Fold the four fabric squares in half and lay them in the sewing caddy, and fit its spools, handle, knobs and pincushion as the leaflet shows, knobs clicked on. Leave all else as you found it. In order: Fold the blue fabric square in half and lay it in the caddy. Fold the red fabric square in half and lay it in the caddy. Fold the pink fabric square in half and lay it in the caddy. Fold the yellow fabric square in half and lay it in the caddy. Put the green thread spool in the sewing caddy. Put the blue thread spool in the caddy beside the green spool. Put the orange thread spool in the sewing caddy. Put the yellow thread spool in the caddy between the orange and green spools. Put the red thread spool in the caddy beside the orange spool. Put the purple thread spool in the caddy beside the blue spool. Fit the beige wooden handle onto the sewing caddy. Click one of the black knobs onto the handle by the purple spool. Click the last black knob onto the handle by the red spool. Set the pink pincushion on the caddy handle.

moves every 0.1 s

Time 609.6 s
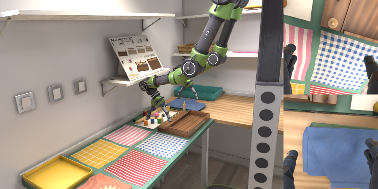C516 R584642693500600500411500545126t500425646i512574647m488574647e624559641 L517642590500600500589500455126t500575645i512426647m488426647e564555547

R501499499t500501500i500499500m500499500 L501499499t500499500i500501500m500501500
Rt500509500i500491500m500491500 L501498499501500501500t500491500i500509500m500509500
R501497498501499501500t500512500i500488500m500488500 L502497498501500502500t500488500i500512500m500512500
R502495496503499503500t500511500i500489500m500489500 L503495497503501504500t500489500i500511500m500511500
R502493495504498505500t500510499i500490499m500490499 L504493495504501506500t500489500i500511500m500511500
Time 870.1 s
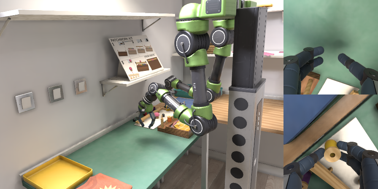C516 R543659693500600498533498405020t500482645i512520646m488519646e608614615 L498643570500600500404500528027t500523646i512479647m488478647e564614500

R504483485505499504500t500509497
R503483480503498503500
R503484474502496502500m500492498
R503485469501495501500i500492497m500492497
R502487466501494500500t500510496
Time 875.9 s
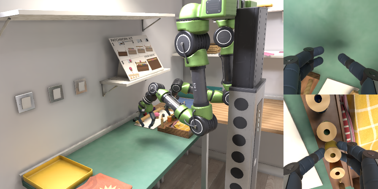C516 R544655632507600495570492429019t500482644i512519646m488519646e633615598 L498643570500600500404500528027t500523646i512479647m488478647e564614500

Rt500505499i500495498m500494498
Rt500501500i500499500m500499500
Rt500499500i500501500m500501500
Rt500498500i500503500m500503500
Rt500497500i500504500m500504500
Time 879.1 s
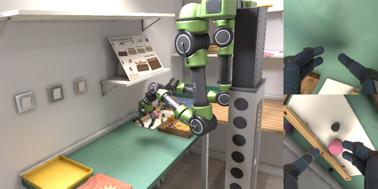C516 R526647662471593521531530410043t500470646i512530646m488529646e625616600 L497643570500600500404500528027t500523646i512479647m488478647e564614500

R481502525502514512500
R479502524501513511500
R478503522500513509500
R476503521498512507500
R474503519497511505500
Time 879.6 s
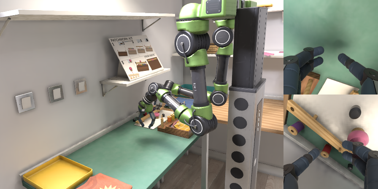C516 R516648672464589527510533406043t500470646i512530646m488529646e617616603 L497643570500600500404499528027t500523646i512479647m488478647e564614500

R472504517496511503500
R470505515496510502500
R469506513495510501500
R471507511495508500500
R473509509495506499500
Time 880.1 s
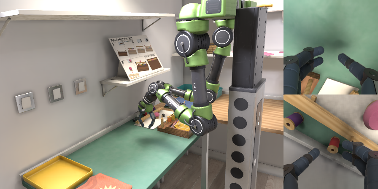C516 R504651678466590526497526404043t500470646i512530646m488529646e602614610 L497643570500600500404500528027t500523646i512479647m488478647e564614500

R475511507493504496500
R477513506490502492500
R481514505487501488500
R486515504485501485500
R492515502486500484500
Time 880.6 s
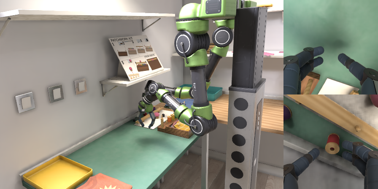C516 R496656680477596514496514401043t500470646i512530646m488529646e587608618 L497643570500600500404499528027t500523646i512479647m488478647e564614500

R496513501487500484500
R498511500489500486500
R499508500490500488500
R500506500492500490500
R501504500494500493500
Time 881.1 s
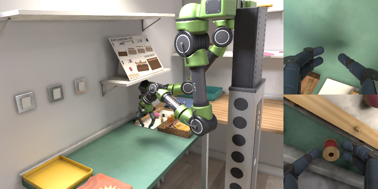C516 R495661680496600498497498400043t500470646i512530646m488529646e575601625 L497643570500600500404499528027t500523646i512479647m488478647e564614500

R501502500497500496500
hold
hold
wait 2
Rt500505500i500496501m500496501
hold
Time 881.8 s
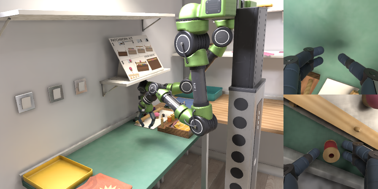C516 R496662680500600496497496400043t500470646i512530646m488529646e572599626 L498643570500600500404500528027t500523646i512479647m488478647e565614500

Rt500505500i500495500m500496500
Rt500505500i500494500m500494500
Rt500505500i500494500m500494500
Rt500505500i500494500
Rt500505500i500494500m500494500
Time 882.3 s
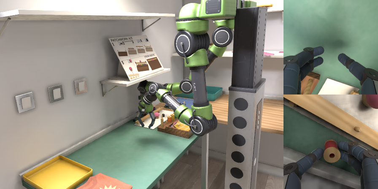C516 R496662680500600496497496400026t500478646i512521647m488521647e572599626 L497643570500600500404500528027t500523646i512479647m488478647e564614500

Rt500505500i500494500m500494500
Rt500501500i500497500m500499500
Rt500506498i500496498m500496498
Rt500511496i500493497m500492497
Rt500513495i500492497m500491497
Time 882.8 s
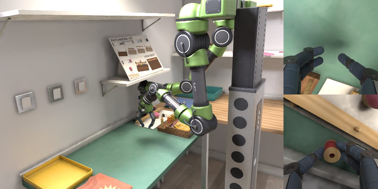C516 R496662680500600496497496400021t500480646i512518647m488519647e572599626 L497643570500600500404500528027t500523646i512479647m488478647e564614500

Rt500510497i500494498m500493498
Rt500509497
Ri500493498
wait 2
R501498500501500501500
R501496499502500503500
R501493498505500506500
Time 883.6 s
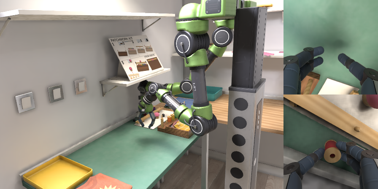C516 R496662680499600496497496400021t500481645i512518647m488519647e573600625 L497643570500600500404500528027t500523646i512479647m488478647e564614500

R501490497507500508500
R501487495509500511500
R501485491511500514500
R499484485514498516500
R497483480516497516500
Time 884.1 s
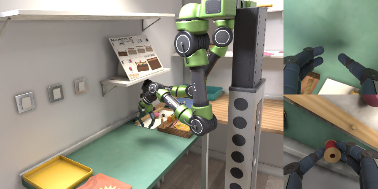C516 R495657678483598509497509400021t500481645i512518647m488519647e583606619 L497643570500600500404500528027t500523646i512479647m488478647e564614500

R495484476516495514500
R495486474514494511500
R497488474510493507500
R501490474507492503500
R506492473504492500500
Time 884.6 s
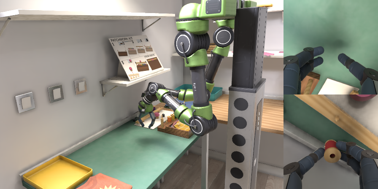C516 R493652668468592524503527404021t500481645i512518647m488519647e593611611 L497643570500600500404500528027t500523646i512479647m488478647e564614500

R510493470504491498500
R514494469503490497500
R516494468504489497500
R518495469504488497500
R519495471503488497500
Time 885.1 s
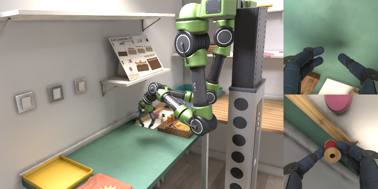C516 R497649657468591525516531406021t500481645i512518647m488519647e602614606 L497643570500600500404500528027t500523646i512479647m488478647e564614500

R519495473502488495500
R519495474501488493500
R519496474500487491500
R520496474498486490500
R520496475497486489500
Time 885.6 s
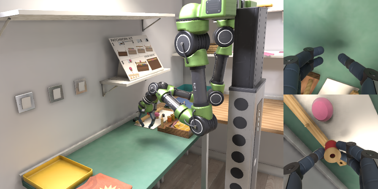C516 R506648645473594521536530412021t500481645i512518647m488519647e611615603 L497643570500600500404500528027t500523646i512479647m488478647e564614500

R521496475496486488500
R521496475496486488500
R520495475496486489500
R520495475496487489500
R519494474495487490500
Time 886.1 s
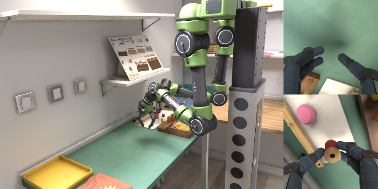C516 R514646635485598512557518420021t500481645i512518647m488519647e615616603 L497643570500600500404500528027t500523646i512479647m488478647e564614500

R519494474494487490500
R519494474494487490500
R520495474494488490500
R520496475494490491500
R521498476495492493500t500508497m500492497
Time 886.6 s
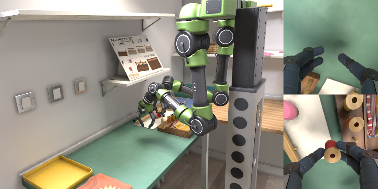C516 R522644624497600503571504430021t500481645i512518647m488519647e617616602 L497643570500600500404500528027t500523646i512479647m488478647e564614500

R522500477496494494500
R521501480497496496500
R519503482498497496500
R515502487
R511502491499499498500
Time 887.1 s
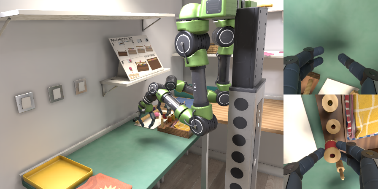C516 R529645617503600499575497434021t500481645i512518647m488519647e622616602 L498643570500600500404500528027t500523646i512479647m488478647e564614500

R507501494
hold
hold
hold
hold
R501501500
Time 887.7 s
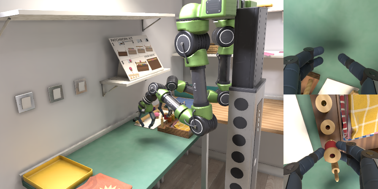C516 R531645615505600498576495435021t500481645i512518647m488519647e624616602 L497643570500600500404500528027t500523646i512479647m488478647e564614500

R502502500
R502504500
R502505499
R501505499
R501506499
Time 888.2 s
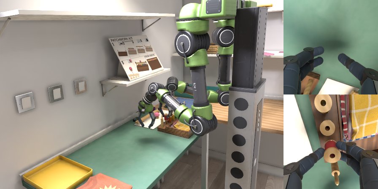C516 R531647615505600498576495435021t500481645i512518647m488519647e624616602 L497643570500600500404500528027t500523646i512479647m488478647e564614500

R501506500
R501506500
R501505500
R501505499
R501505499
